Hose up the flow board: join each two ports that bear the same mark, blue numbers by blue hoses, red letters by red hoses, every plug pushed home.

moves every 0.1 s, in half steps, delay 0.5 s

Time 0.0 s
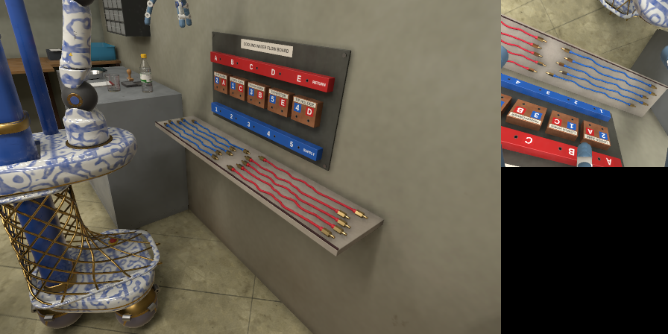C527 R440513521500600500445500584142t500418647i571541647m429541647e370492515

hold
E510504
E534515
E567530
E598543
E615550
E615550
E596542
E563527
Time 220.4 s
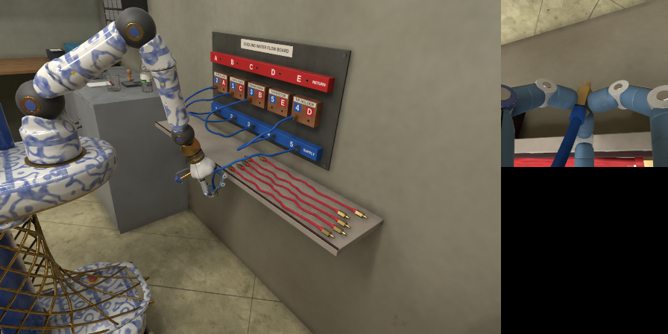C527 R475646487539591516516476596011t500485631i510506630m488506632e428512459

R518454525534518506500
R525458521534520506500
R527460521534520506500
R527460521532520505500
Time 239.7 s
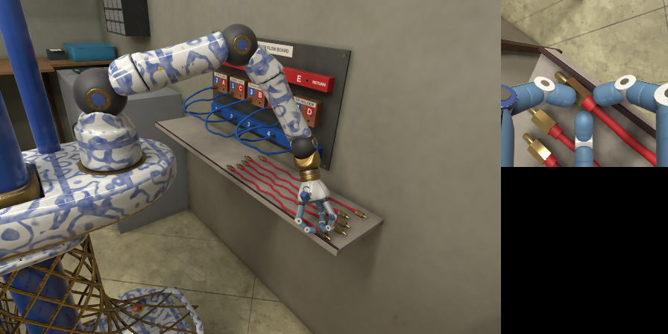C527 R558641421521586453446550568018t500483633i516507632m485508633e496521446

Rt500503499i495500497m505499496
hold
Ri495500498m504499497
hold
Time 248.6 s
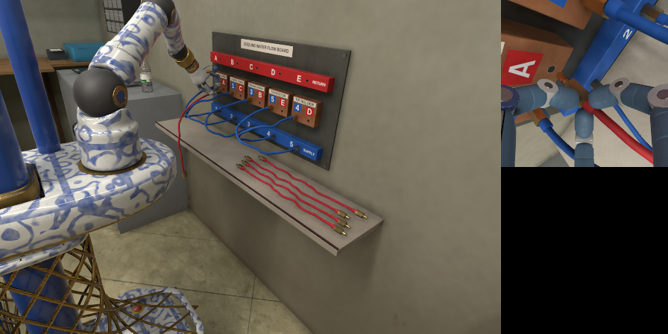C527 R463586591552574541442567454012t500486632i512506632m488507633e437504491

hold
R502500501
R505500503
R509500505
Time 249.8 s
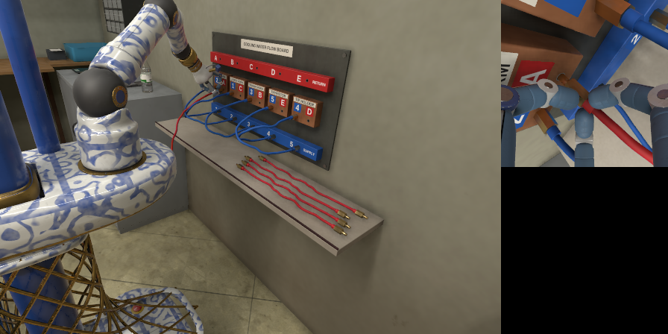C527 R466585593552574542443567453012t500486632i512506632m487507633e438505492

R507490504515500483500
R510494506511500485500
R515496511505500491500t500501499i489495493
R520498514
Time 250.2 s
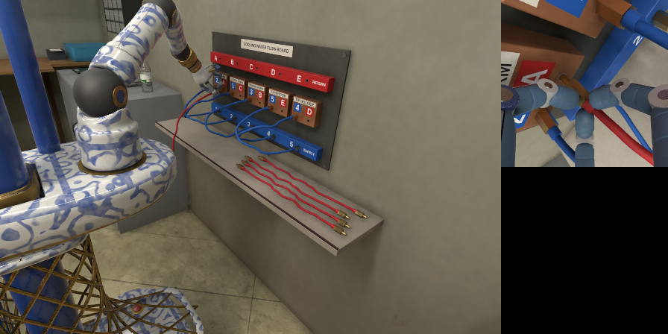C527 R466585593555571545445571455013t500486632i513507632m488508633e437504491

R521500515m511495493
R526498515
R528500519
R529500517t500499501i490494496m509494495
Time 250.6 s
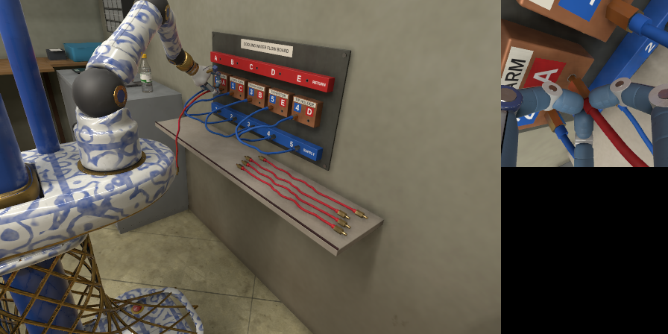C527 R467583594561562550452578460009t500490628i513506631m488506631e433504492

R526500515t500496502i493496499m505495498
R520500509t500495503i494496500m504495499
R511502504t500497502
R505502499
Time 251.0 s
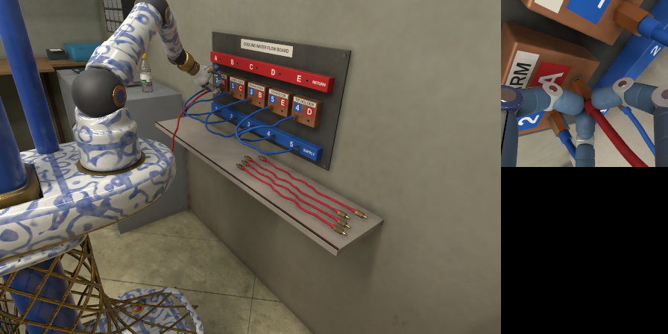C527 R468583595561562550452578460011t500490628i514508630m488508631e433505492

R502502497
R504502498
R505500499
Ri495497497m507497497
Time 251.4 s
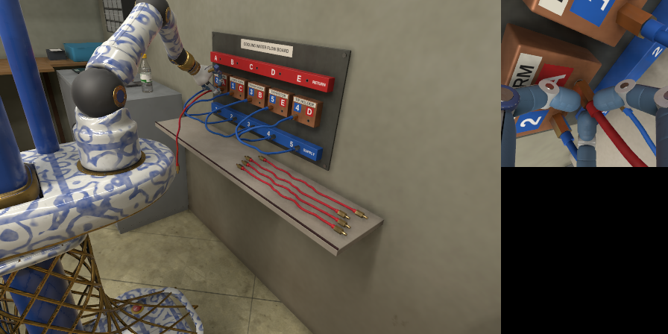C527 R468583595561562550452579461014t500486631i513509630m488509631e433505492

Rt500501499i494497497m507496496
Rt500502499m508496496
R508500502i493496496
R511500504t500502499i492496495m509495495
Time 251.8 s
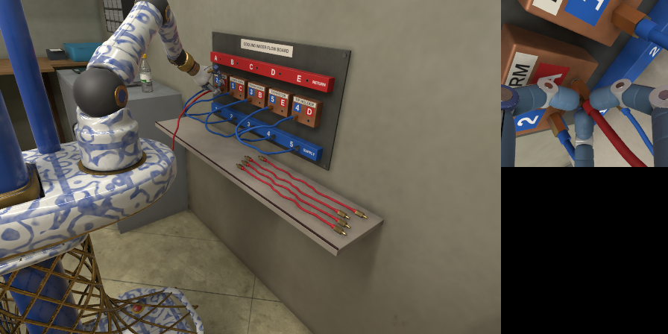C527 R468583594561562550452579461012t500486631i512507631m487507632e433504492

R517500507i491496495m510495494
R522500510t500502499i491495495
R525502512i490495495
R529502514t500499500i492495496m509495495
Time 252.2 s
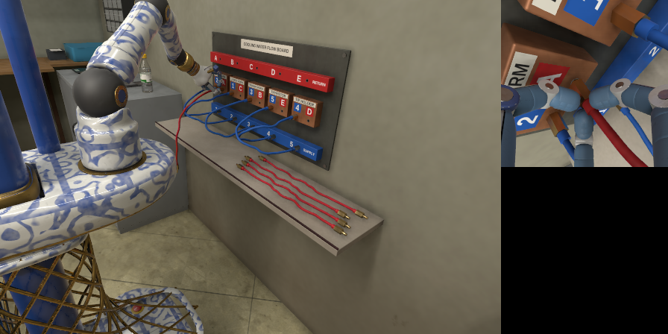C527 R468583594561562550453579461011t500487630i512506632m487507632e433504492

R529502514t500496502i495497499m506497498
Rm505496499
R528504512
hold
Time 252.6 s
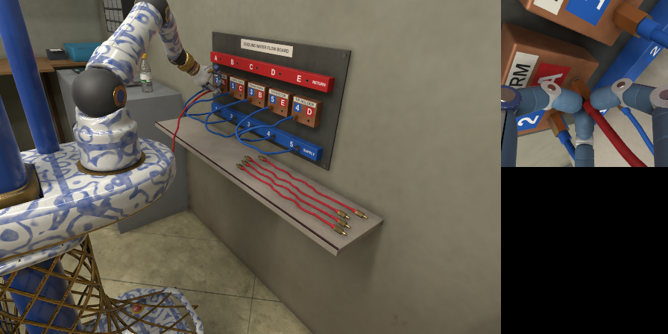C527 R468583595560562550452578460011t500489629i513508631m487508631e433505492

hold
R515502506
R508500502
R503498499
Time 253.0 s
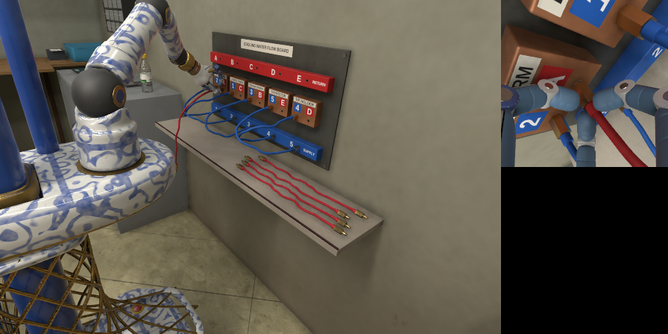C527 R469583595561562550452579460015t500486630i513510631m487510631e434505493

R499498497m506495498
R499498497
Rt500501499i495496496m507495496
Ri494496496
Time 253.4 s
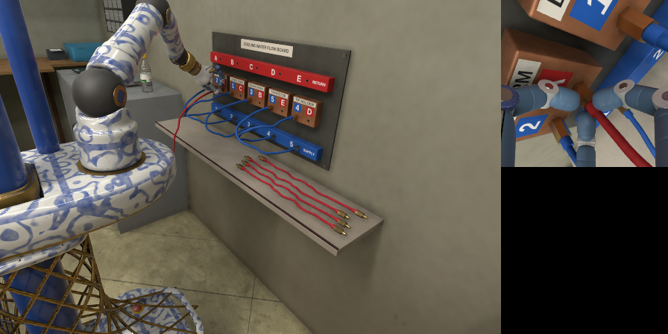C527 R469583595561562550452579461014t500486631i513509631m487509632e433505492

Rt500502499i493496495m508495495
Rt500502499
Rt500502499i492496494m509495494
Rt500502499i491495493m510495493
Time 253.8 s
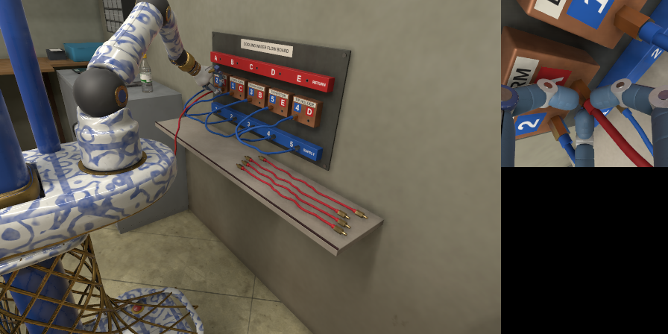C527 R469583595561562550452579461013t500486631i513507633m487507633e433504492

Ri490495493m510494493
Rt500502499i489495492m511494492
Ri489495492m512494492
Ri489495492
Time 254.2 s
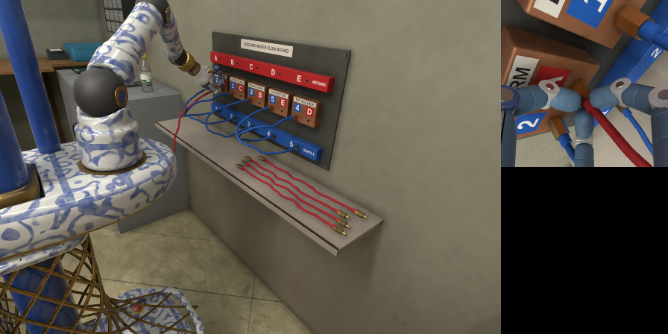C527 R468583595561562550453579461011t500488629i513507633m488507633e433504492

hold
hold
hold
hold
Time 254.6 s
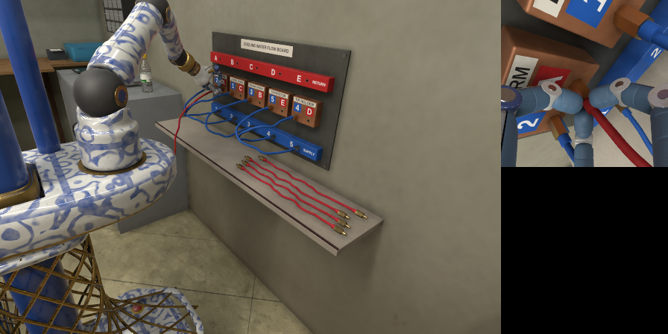C527 R468583595561562550453579461009t500490628i513506632m488506633e433504492

hold
hold
hold
hold
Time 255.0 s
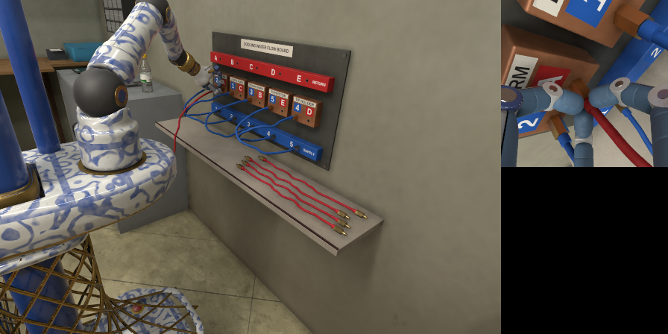C527 R468583595561562550453579461009t500490628i513506632m488506633e433504492

hold
hold
hold
hold
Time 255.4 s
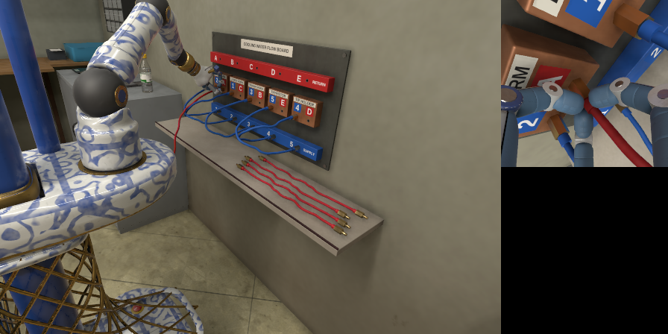C527 R468583595561562550453579461009t500490628i513506632m488506633e433504492

hold
hold
hold
hold
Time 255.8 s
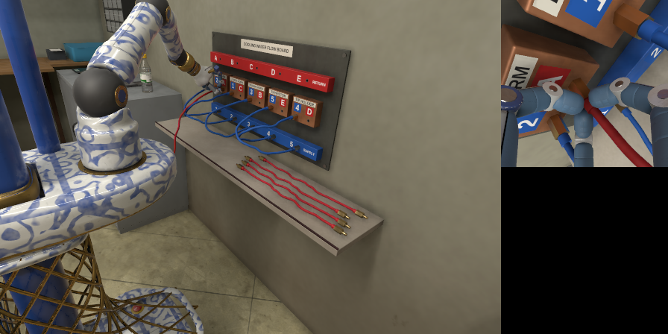C527 R468583595561562550453579461009t500490628i513506632m488506633e433504492

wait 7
R501496498502500501500t500498501i491496494m509496494
Rt500494503i498500497m502500497
R499492497t500489504i504504500m495504500
R492480493t500490503i506505500m493505500
R483468485i507505501m493504500
R467458474i504503501m496502501
R454456464m499501500
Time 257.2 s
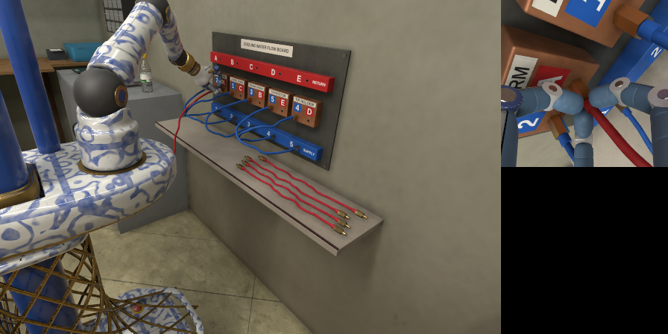C527 R468583595561562550452579461009t500489629i513506632m488506633e433504492

R457464466
R470474476
R485488489
hold
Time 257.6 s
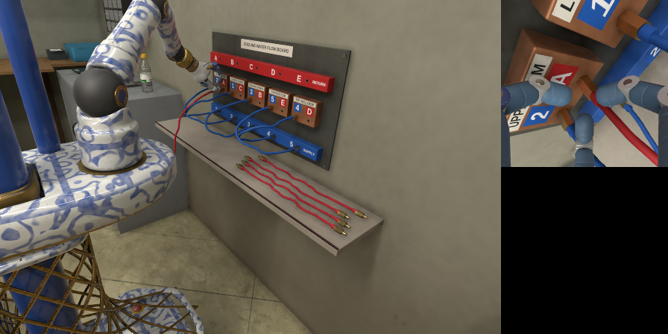C527 R465577592561561550452579461027t500478632i519511632m481511632e431498489

hold
hold
R500498500 B500499500
B500492500
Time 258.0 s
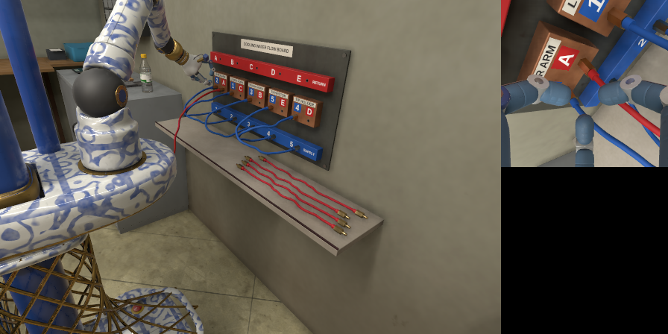C527 R458571586561561551452579461028t500478632i519511633m481511632e428492484

B499479500
B498465499
B498456499
B498453499
B499457500
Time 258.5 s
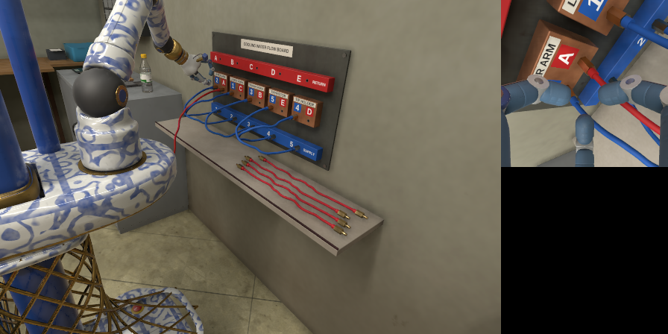C527 R458571586561562550452579461028t500478632i519511633m481511632e429492483

B499466500
B499480500
hold
hold
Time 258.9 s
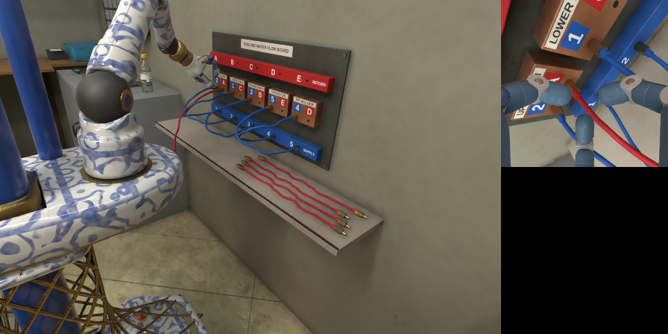C527 R468571573561562550452579461028t500478632i519511633m481511632e439492469

hold
hold
hold
hold
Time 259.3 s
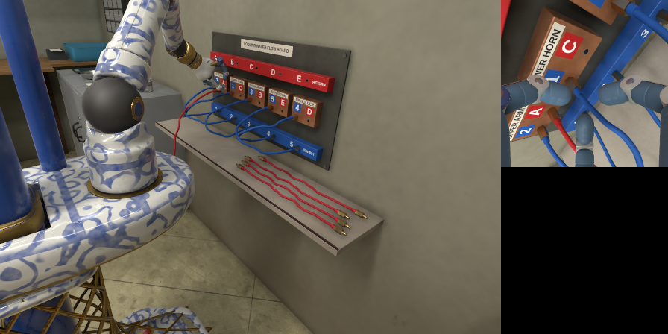C527 R475571563561562550452579461028t500478632i519511633m481511632e445492461

R511498485499504502500t500502500i498499500m501499500
R522498466500508504500i498498499m502499499
R536498447500514507500t500505498i494496497m506497497
R547496430502518508500t500501499i498499499m501499499
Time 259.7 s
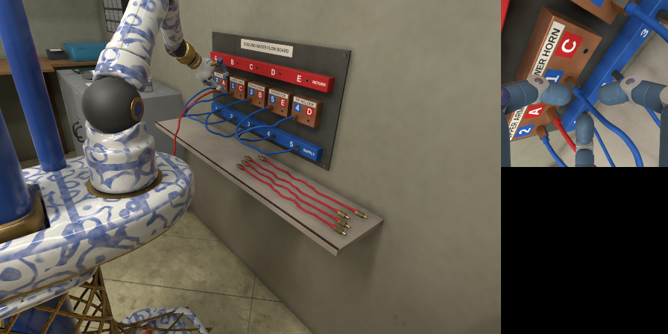C527 R475571563561562550452579461028t500478632i519511633m481511632e445492461

R554496418501522510500t500500501i500501501m499500501
R560496412498524511500m498501502
R561496411498524511500t500499501i502501501
R560496412498524511500
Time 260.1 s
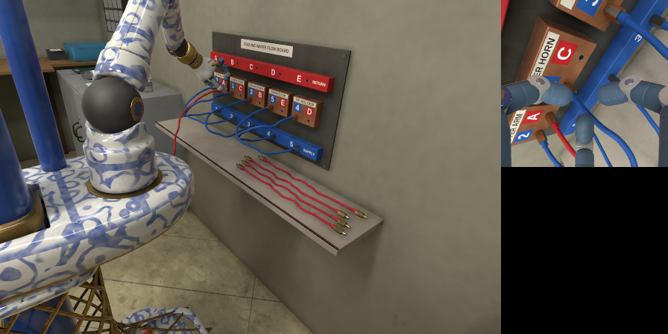C527 R477571560561563548450578462026t500479632i518511633m482511632e446490459

R560494412500524512500
R560494412500524512500
R560496412497526512500
R560496412497526512500
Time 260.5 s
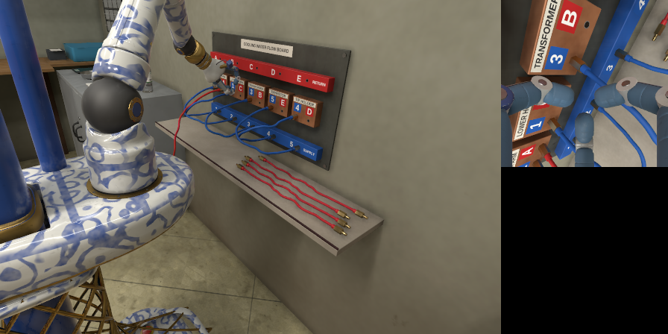C527 R491570540564567538438574473023t500481633i516510632m483510632e450481447

R560496412498524511500
R560496412501524510500
R560496412500524512500
R560496412498524511500
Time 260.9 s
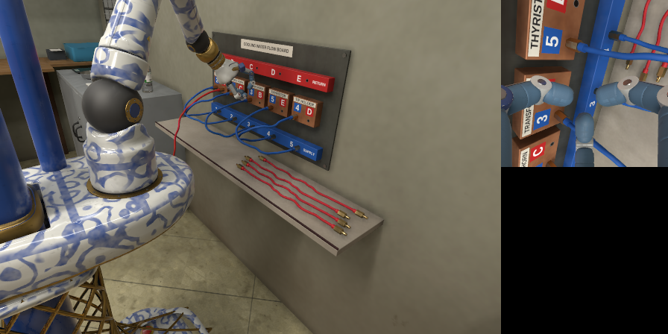C527 R504569521564572527428568485024t500480633i517510633m483510633e453475437

R560496412498524511500
R558496411498524511500
R560494412500524512500
R560496412500522512500
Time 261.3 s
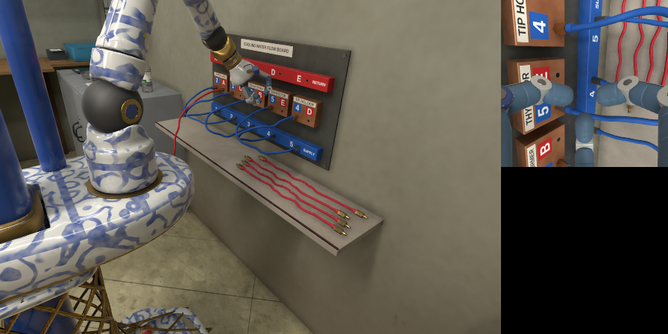C527 R517569501561578516421562499024t500480633i517510633m483510633e455471428

R560498412498522511500
R559502414499524509500
R557512418499526509500
R555522421499526509500
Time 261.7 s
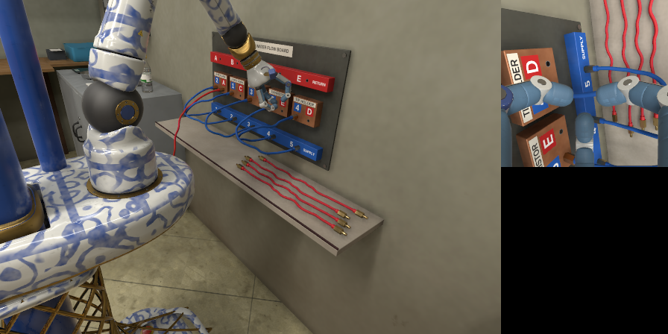C527 R530568481556583505418555513024t500480633i517510633m483510633e458469421

R552538426498524508500
R547550435498524508500
R541562445497524505500
R536570454498522503500
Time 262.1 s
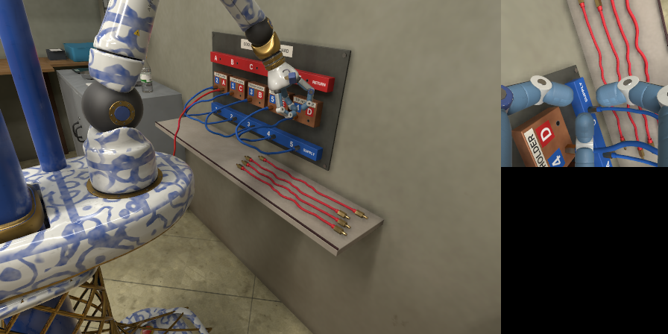C527 R542568464550586497417549526024t500480633i517510633m483510633e461469418

R528576463498520503500
R524578470497518501500
R519580479496516500500
R516582481497516501500
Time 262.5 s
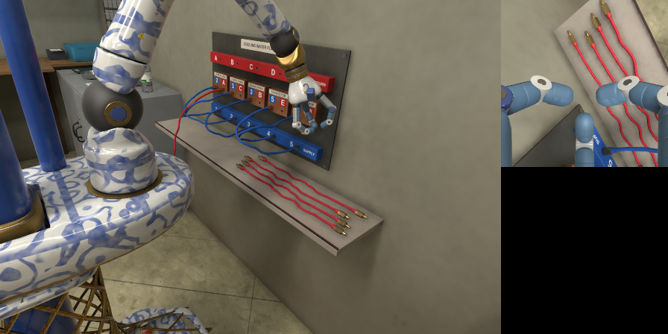C527 R554578446542590486421543543024t500480633i517510633m483510633e474475419

R516584481497516501500
R516582481497516501500
R514580483497516501500
R514576483497514501500
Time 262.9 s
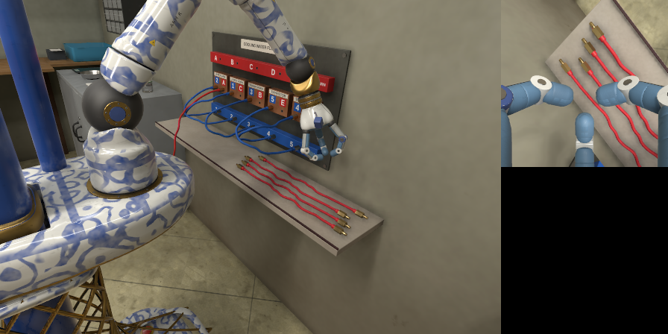C527 R560595438537590478427543554024t500480633i517510633m483510633e485484426

R512560486498510499500
R508542491498508499500
R502520497
hold
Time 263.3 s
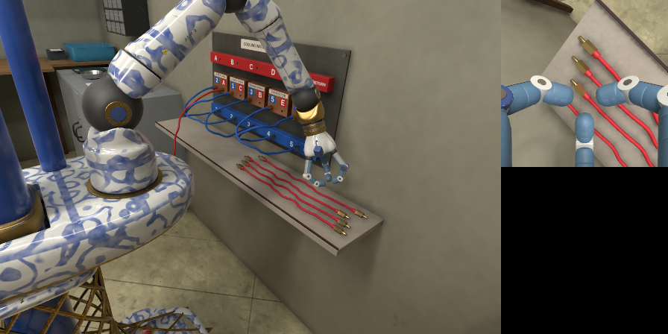C527 R563611435533590472433543561024t500480633i517510633m483510633e492493431

R500498500
hold
R501502498
R506512490503502502500
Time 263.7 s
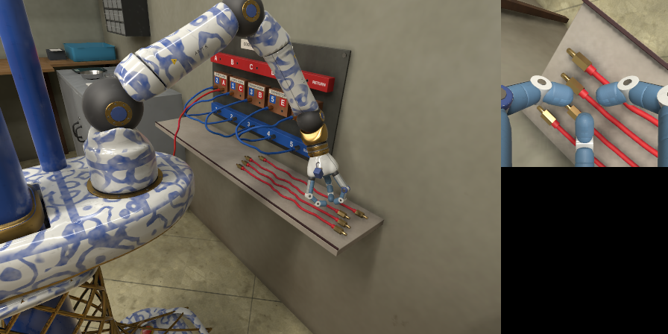C527 R566625432530590468439544566024t500480633i517510633m483510633e499504435

R511524481505504503500
R516536472508506507500
R517544471509508508500
R514542476507506504500
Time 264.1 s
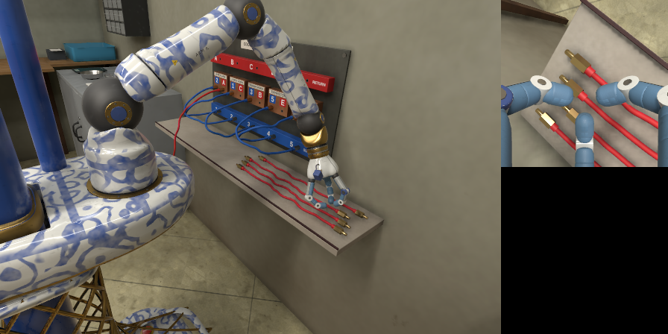C527 R566626431530590468439544566024t500480633i517510633m483510633e499505435

R507536483503504502500
R497524489
R492512491498502499500
R484506488497504498500
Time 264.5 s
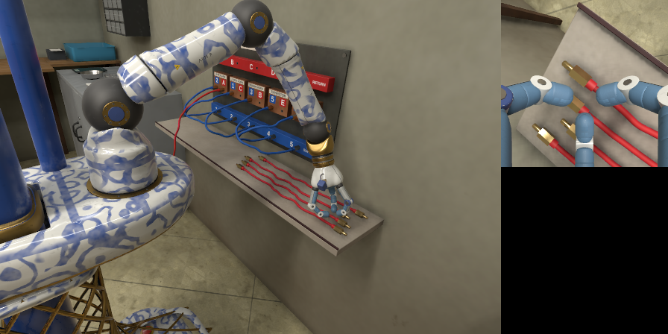C527 R568632427525592470440539570024t500480633i517510633m483510633e503508431

R480504486495504497500
R482502487493504496500
R486502492491504495500
R495504501486506496500m500502502
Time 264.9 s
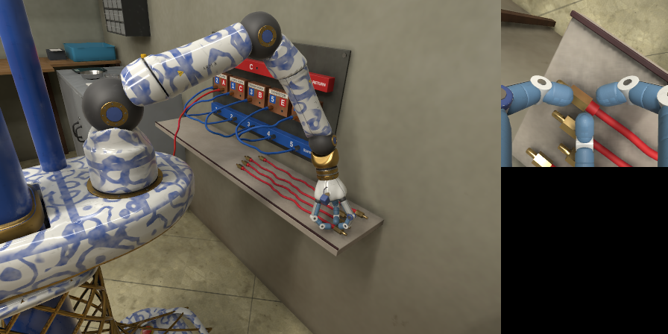C527 R569639424523593472441536572024t500480633i517510633m483510632e508514428

R500506507481506496500m500503502
R503510506483504497500m499504503
R501512505487504499500
R501506503494502499500m499500500
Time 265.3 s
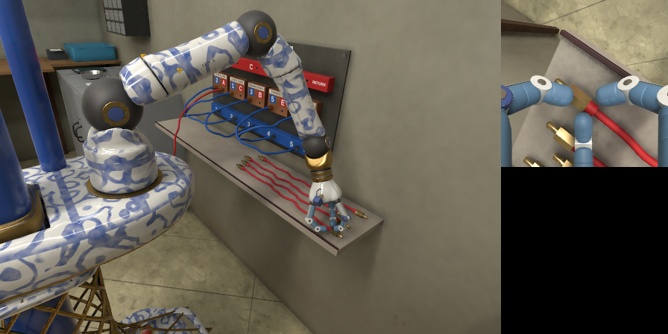C527 R566639421525591467445541573023t500480633i517510633m483508631e506513432

Rm500499499
hold
Ri500502501
Rt500503500i498501501m502498500
